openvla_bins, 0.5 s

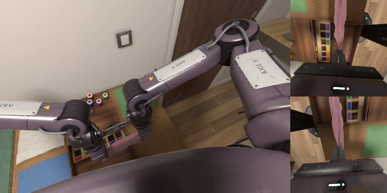R -17 161 600, 0 54 84, -44 -75 49, 2. L -175 226 559, 0 55 84, 43 76 -49, 3. Base. Camera 799, 0 -54 -84

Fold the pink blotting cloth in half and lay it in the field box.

74 159 109 128 128 128 12 73 159 109 128 128 128 4 128 128 128
